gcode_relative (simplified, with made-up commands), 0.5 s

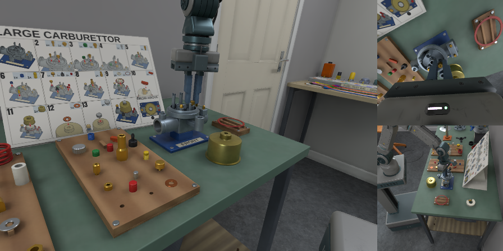R 514 -256 102, 0 0 -100, -65 -76 0, 12. Camera 236 237 243, 46 -81 -36, -85 -52 7

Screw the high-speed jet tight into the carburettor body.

G91 G1 X-4.2 Y-1.5 Z-0.2 A0.3 B0.3 C-60.1 S8.6
